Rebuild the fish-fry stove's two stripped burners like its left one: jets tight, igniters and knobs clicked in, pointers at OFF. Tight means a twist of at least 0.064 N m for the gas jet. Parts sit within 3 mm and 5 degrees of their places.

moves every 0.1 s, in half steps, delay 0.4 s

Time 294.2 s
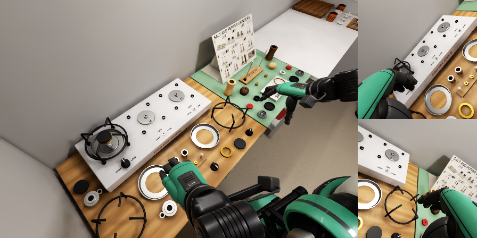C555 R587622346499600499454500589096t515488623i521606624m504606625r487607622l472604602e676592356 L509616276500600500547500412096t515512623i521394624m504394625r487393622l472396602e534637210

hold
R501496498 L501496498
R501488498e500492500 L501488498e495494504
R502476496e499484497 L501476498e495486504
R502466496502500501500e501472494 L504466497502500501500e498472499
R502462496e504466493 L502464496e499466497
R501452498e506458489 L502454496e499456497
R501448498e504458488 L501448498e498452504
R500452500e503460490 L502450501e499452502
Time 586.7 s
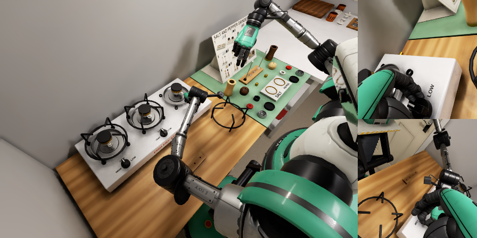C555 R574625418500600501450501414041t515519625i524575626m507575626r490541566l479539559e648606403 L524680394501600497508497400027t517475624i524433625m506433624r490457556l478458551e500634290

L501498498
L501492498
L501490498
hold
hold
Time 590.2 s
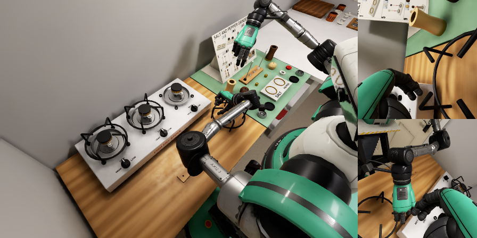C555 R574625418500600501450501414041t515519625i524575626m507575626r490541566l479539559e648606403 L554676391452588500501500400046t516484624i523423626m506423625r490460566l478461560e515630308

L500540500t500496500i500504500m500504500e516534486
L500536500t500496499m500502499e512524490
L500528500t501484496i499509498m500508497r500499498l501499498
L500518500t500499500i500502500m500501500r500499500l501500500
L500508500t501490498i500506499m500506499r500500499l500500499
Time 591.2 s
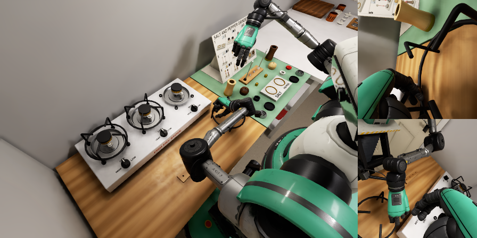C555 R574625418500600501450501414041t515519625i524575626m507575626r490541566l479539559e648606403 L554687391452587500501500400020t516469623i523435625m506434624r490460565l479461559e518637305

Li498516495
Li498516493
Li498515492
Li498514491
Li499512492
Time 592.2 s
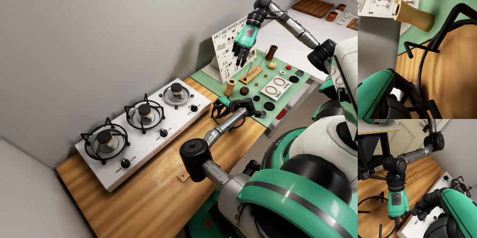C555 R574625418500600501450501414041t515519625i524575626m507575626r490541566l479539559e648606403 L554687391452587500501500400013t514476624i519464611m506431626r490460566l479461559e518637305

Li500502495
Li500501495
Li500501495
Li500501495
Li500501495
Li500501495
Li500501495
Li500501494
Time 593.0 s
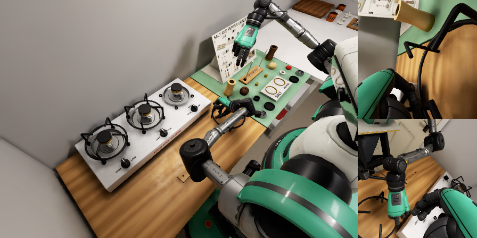C555 R574625418500600501450501414041t515519625i524575626m507575626r490541566l479539559e648606403 L554687391452587500501500400011t514477624i519470595m506431626r490460566l479461559e518637305

Li499501494
L500492500i499502493
L500478500i498502493
L500466500i499502493
L500464500i500501494
L501464498
L503466499
L500472500
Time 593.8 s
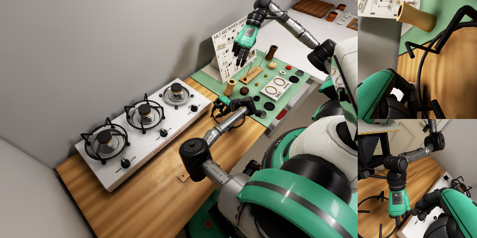C555 R574625418500600501450501414041t515519625i524575626m507575626r490541566l479539559e648606403 L554684391451587500501500400011t514476624i518471586m506431626r490460565l479461559e517636306

hold
hold
hold
hold
L501472498
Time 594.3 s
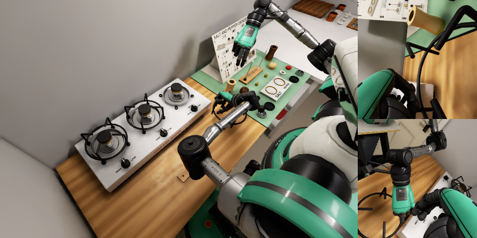C555 R574625418500600501450501414041t515519625i524575626m507575626r490541566l479539559e648606403 L554677391451587500501500400011t514476624i518470584m506431626r490460565l479461559e516634307

L500444500
L496424503e485462515
L489418503499500497500e475438518
L473420509e466424514
L457428514e461420505
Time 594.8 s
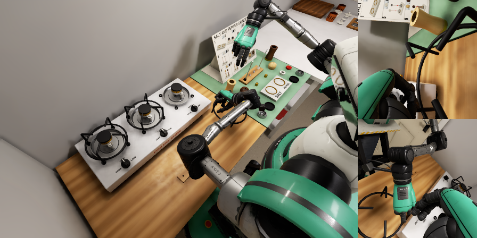C555 R574625418500600501450501414041t515519625i524575626m507575626r490541566l479539559e648606403 L554672391451587500501500400011t514476624i518470584m506431626r490460565l479461559e516632307

L439444518499500497500e463434494
L428458521500500496500e465460484
L422472525e470480480
L419482526500500496500
L419486526
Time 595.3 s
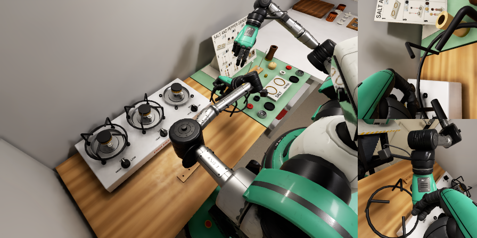C555 R574625418500600501450501414041t515519625i524575626m507575626r490541566l479539559e648606403 L545653394451587500500500400010t514476624i518470584m506431626r490460565l479461559e507614310

L419488526500500496500
L419486526
L419486526500500496500
L419486526
L419488526e493486496
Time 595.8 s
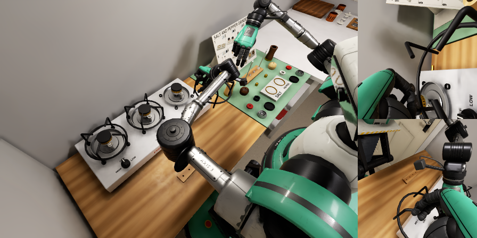C555 R574625418500600501450501414041t515519625i524575626m507575626r490541566l479539559e648606403 L523648401453588499500499400010t514476624i518470584m506431626r490460565l479461559e501610305

L419488526502502496500e496484500
R501498498 L420492524
L423504523502500496500
L430524522
L445548519501500498500
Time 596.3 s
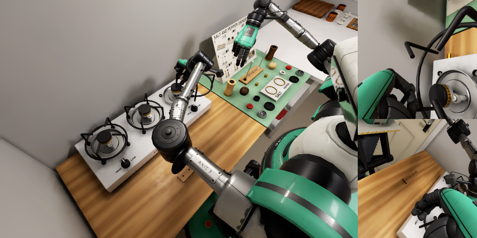C555 R574625418500600501450501414041t515519625i524575626m507575626r490541566l479539559e648606403 L501646409455589498500498400011t514476624i518470584m506431626r490460565l479461559e499607304

L464566513
L484568505501502498500
L497554501
L503530499501500498500
hold
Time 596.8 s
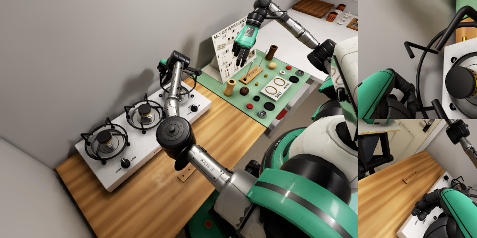C555 R574625418500600501450501414041t515519625i524575626m507575626r490541566l479539559e648606403 L484656414456590498500497400011t514476624i518470584m506431626r490460565l479461559e503610307

hold
hold
L503498499i500501498
hold
L503502499499500497500
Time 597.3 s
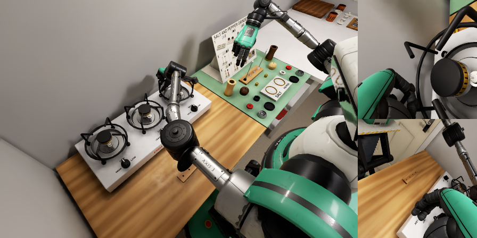C555 R574625418500600501450501414041t515519625i524575626m507575626r490541566l479539559e648606403 L483663415457590498500497400011t514476624i518470584m506431626r490460565l479461559e504614307

L503506499496500498500
L502514501
L502520501
L501520498
L501516498
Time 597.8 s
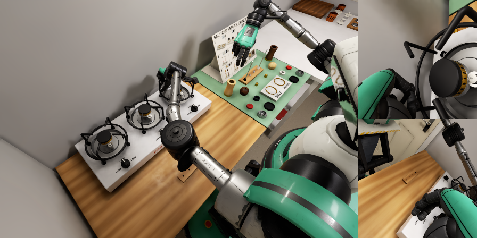C555 R574625418500600501450501414041t515519625i524575626m507575626r490541566l479539559e648606403 L483665415457590497500496400011t514476624i518470584m506431626r490460565l479461559e505614308

L501514498
L503510499
L501504498
hold
L501504498
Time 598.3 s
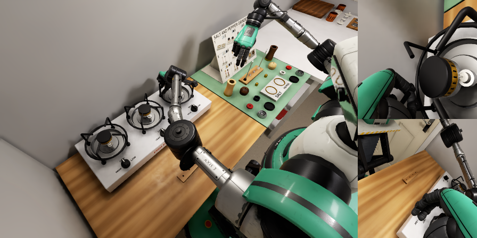C555 R574625418500600501450501414041t515519625i524575626m507575626r490541566l479539559e648606403 L483670415457590496500496400011t514476624i518470584m506431626r490460565l479461559e507616309

hold
Li500501499r500500501
hold
L501502498t500501500i500499500r500500501
Lt500502500i500499500m500498500r500500501
Li500499500m500499500
hold
Lt500501500i501493517
Lt500499500i503477533m500501500
Li505463536r500500501
Li503479519
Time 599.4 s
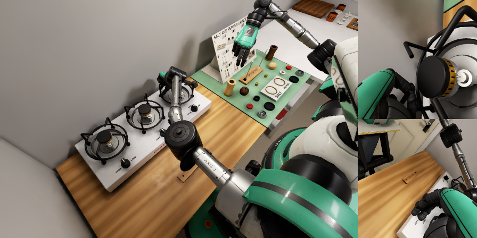C555 R574625418500600501450501414041t515519625i524575626m507575626r490541566l479539559e648606403 L483670415457590497500496400014t514478624i518469585m506429626r490460565l479461559e507616309

Li501496503r500500501
hold
Li499505498
Lr500500501
hold
